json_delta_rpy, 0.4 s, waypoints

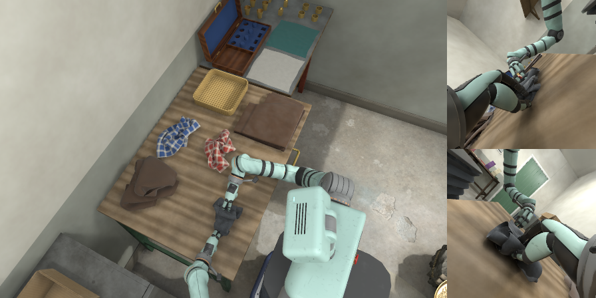R 438 -101 822, -1 47 -88, -1 88 47, 7, tips 11 26 105, 18 45 106, 1 45 105. L 424 32 817, 7 -57 -82, -11 81 -57, 7, tips 12 -30 105, 17 -49 105, 4 -49 105. Base. Camera 185 302 2148, 26 -43 -86, -89 -45 -5

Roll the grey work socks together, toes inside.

{"right": {"position": {"x": -0.1, "y": 4.5, "z": 19.4}, "rotation": {"roll": -10.5, "pitch": -0.2, "yaw": 0.9}, "grip": 0.00, "thumb": {"thumb_x": 6.0, "thumb_y": 36.3, "thumb_z": -18.1}, "index": {"index_x": -3.0, "index_y": -24.6, "index_z": -13.0}, "middle": {"middle_x": 3.9, "middle_y": -13.7, "middle_z": -6.0}}, "left": {"position": {"x": 0.0, "y": 0.3, "z": -2.5}, "rotation": {"roll": 0.1, "pitch": 0.1, "yaw": 0.0}, "grip": 0.21, "thumb": {"thumb_x": 0.4, "thumb_y": 9.3, "thumb_z": 1.5}, "index": {"index_x": 0.2, "index_y": 0.7, "index_z": 0.6}, "middle": {"middle_x": 0.0, "middle_y": -0.2, "middle_z": 0.1}}}
